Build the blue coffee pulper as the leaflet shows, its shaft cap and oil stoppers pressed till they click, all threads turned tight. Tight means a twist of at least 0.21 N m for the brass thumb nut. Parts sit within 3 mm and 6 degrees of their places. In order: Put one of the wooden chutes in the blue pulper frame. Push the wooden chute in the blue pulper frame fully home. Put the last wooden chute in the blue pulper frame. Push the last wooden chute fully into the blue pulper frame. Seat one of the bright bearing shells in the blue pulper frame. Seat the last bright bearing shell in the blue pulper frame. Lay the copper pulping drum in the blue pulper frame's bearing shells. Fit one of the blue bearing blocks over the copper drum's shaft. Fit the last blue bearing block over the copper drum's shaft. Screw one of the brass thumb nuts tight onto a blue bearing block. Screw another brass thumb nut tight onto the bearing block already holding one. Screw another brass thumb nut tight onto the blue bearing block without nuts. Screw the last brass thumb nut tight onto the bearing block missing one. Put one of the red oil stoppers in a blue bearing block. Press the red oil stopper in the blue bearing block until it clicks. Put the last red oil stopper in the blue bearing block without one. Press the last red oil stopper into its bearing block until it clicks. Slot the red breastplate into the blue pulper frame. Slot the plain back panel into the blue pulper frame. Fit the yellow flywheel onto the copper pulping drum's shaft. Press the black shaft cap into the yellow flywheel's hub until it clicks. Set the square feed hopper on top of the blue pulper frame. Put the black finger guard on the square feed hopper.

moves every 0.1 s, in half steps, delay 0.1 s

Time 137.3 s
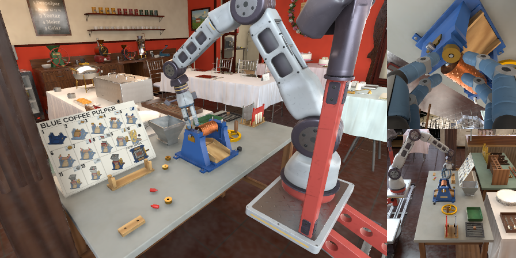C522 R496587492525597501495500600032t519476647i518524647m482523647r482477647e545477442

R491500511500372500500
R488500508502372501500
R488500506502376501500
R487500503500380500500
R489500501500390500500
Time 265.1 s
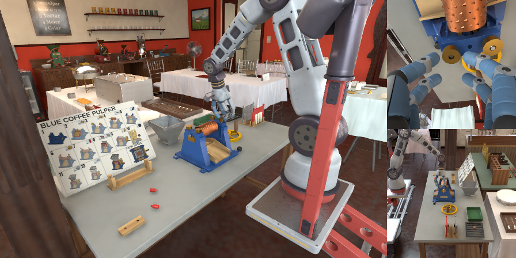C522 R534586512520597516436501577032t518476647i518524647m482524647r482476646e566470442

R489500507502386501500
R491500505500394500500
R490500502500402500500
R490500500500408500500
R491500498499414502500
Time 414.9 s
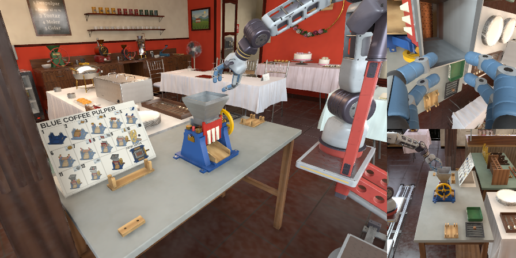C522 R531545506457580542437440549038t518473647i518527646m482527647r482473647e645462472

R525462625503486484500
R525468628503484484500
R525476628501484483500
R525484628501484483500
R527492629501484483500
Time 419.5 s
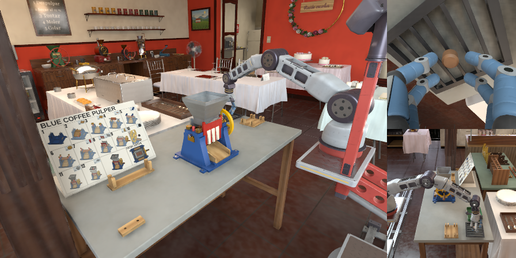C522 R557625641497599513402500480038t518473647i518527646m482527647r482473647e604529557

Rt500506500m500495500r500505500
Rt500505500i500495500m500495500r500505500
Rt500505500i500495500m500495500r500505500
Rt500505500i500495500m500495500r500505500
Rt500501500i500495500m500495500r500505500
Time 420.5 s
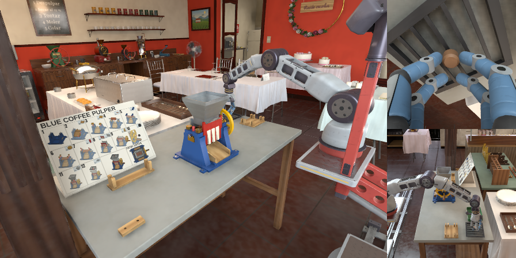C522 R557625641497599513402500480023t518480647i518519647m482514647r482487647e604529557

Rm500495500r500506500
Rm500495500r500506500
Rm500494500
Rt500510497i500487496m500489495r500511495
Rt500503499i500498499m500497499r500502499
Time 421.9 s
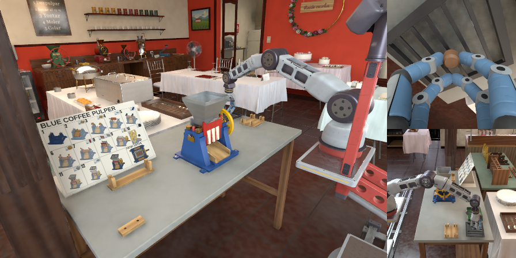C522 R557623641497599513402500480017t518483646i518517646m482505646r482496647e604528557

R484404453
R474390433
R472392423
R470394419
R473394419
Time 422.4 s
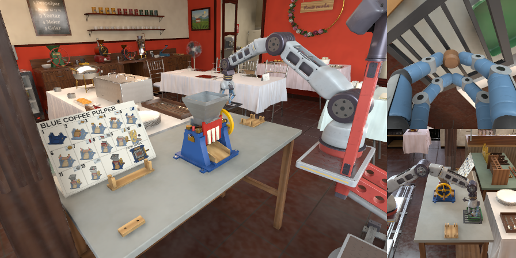C522 R552598627497599514402500479017t518483646i518517646m482505646r482496647e605510546

R471394418498498499500
R471394418
R468398415
R468404410
R464416401499498502500
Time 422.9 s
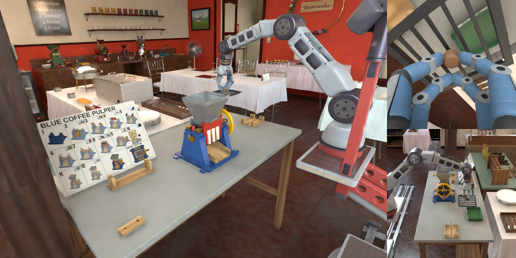C522 R545572606497599514402500479017t518483646i518517646m482505646r482496647e607492529

R462428395
R458440386
R457450381
R457456378498498499500
R457458378
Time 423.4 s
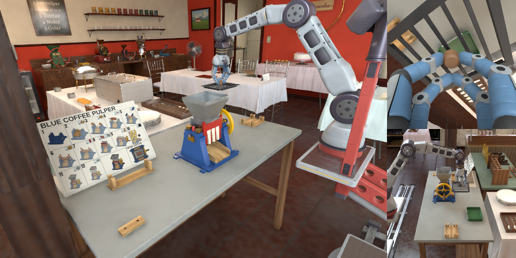C522 R535556578496599514403499478017t518483646i518517646m482505646r482496647e609480512

R454460378
R454460378
R456460380
R457458378500498500500
R457458378
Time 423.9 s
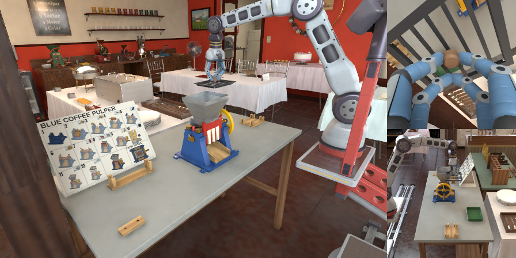C522 R524546547497599513403500477017t518483646i518517646m482505646r482496647e610475497

R455458377
R454458378
R456462380
R459470385
R464486399500498500500
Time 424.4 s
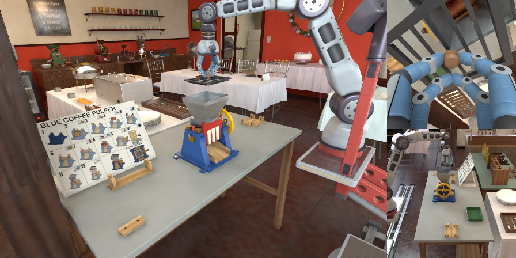C522 R513536516496599514403500476017t518483646i518517646m482505646r482496647e608473485

R477512436
R490532474
R500530497497500500500
hold
hold
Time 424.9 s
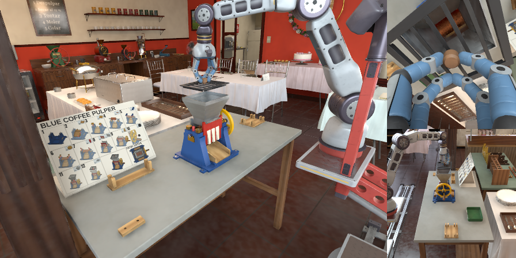C522 R510540505497599514403500476017t518483646i518517646m482505646r482496647e605474481

hold
hold
R500500500
R501506498
R501510498500498500500
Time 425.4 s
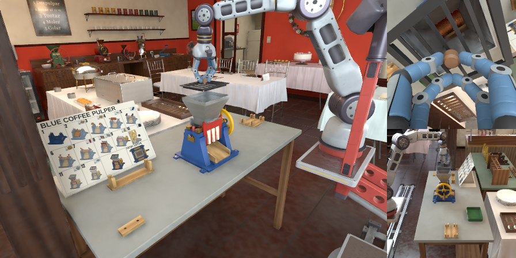C522 R510540505496599513403500476017t518483646i518517646m482505646r482496647e605474481

R503512497
R504510498
R504510498
R501510498
R501512498
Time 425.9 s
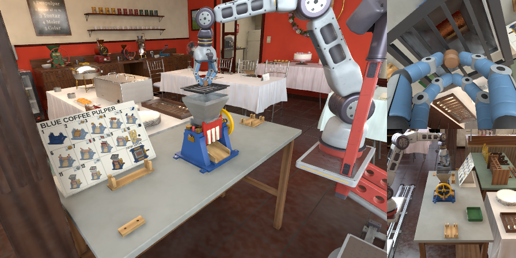C522 R510543505496599513403500475017t518483646i518517646m482505646r482496647e605474480

R501512498500498500500
R503512500
R504510498
R501506498
R501504498
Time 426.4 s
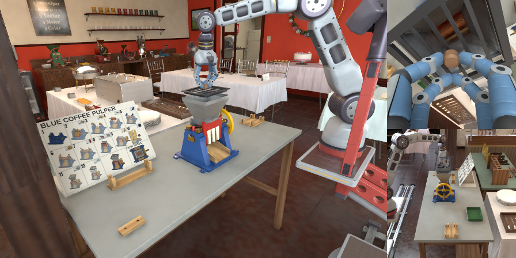C522 R511546504496599513403500474017t518483646i518517646m482505646r482496647e606474480

R500506500
R500508500
R500510500
R500510500
R500510500
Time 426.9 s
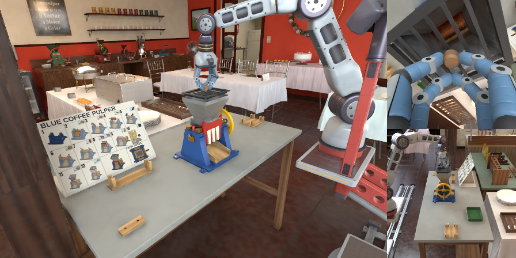C522 R511548504496599513403500474017t518483646i518517646m482505646r482496647e605474480

R500512500
R500512500
R500512500
R500510500
R500510500
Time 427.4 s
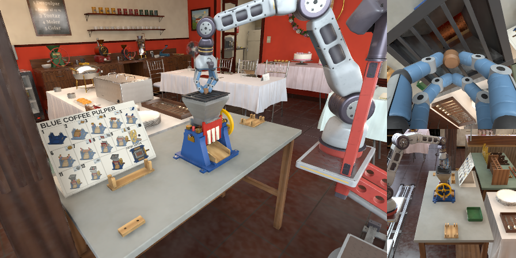C522 R511552504496599513403500474017t518483646i518517646m482505646r482496647e605474480

R500508500
R500508500
R500506500
R500500500
hold
hold
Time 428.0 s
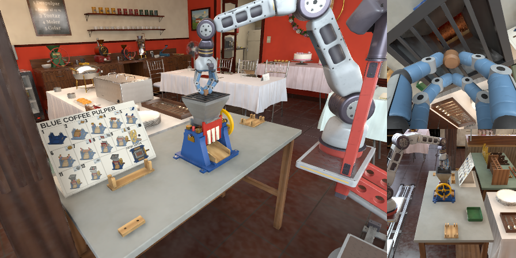C522 R511553504496599513403500474017t518484646i518517646m482505646r482496647e605474480

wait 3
Rt500519491i500472486m500471482r500529481
R500500500502500501500t500509497i500487495m500486493r500514493
Rt500499500i500500501m500499500r500501500
Ri500501500m500501500r500499500
hold
Rt500500499i500500499m500500499r500500499
Rt500499499i500501499m500501499r500499499
Rt500494500i500505500m500506500r500495500
Rt500489501i500511500m500512500r500488500
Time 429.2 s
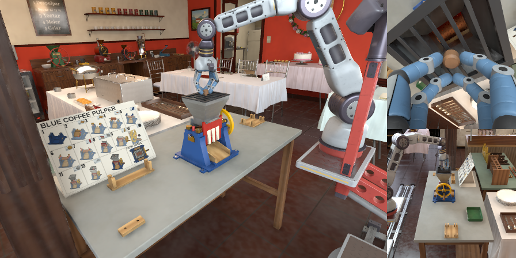C522 R511553504495599514403499474023t518481646i518520646m482508646r482493647e605474480

Rt500490501m500517500r500483500
Rt500494501i500506501r500484500
Rt500499500i500501501
R500488500t500499500i500501500m500506500r500493500
R500464500t500496500i500505500m500507500r500493500
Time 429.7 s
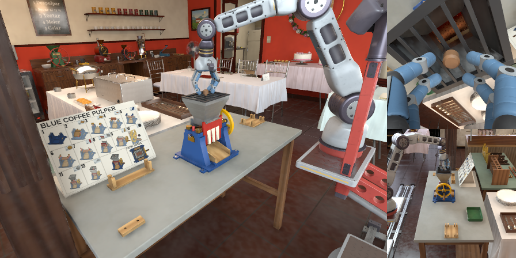C522 R511553504495599514403499474043t518470647i518529647m482525646r482476647e605474480

R518438497t500492500i500508500m500509500r500491500
R546420491t500489500i500511500m500511500r500489500
R573416482t500488500i500512500m500512500r500488500
R586424479t500488500i500512500m500512500r500488500
R582438481t500489500i500512500m500512500r500488500
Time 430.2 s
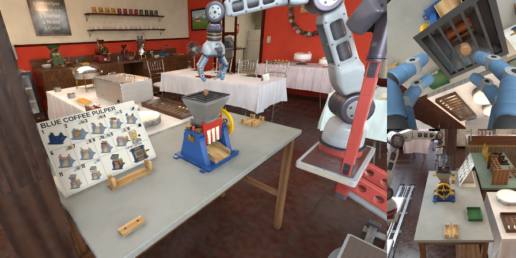C522 R521536502495599514404499474067t518458647i518541647m482539647r482461647e615470479

R565456486t500489500i500512500m500512500r500488500
R540474491t500489500i500512500m500512500r500488500
R518488497t500491500i500510500m500511500r500489500
Rt500495500i500506500
R500500500t500499500i500502500
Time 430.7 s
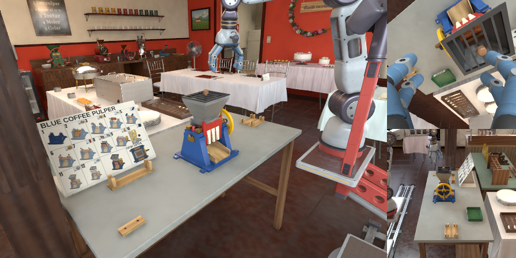C522 R533528499495599514404499474100t518442647i518558647m482556647r482444647e629465476

hold
hold
hold
hold
hold
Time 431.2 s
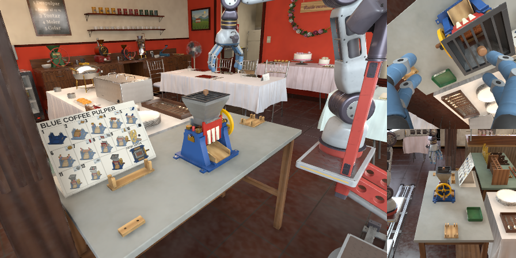C522 R533528499495599514403499474101t518442647i518559647m482558647r482442647e629465476

hold
hold
hold
hold
hold
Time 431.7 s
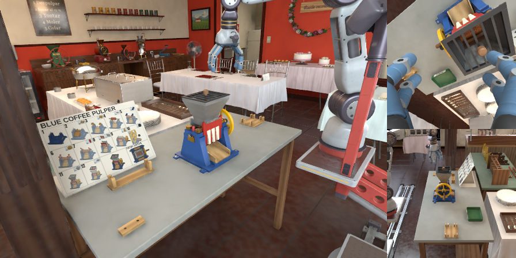C522 R533528499495599514403499474101t518442647i518559647m482558647r482442647e629465476

done
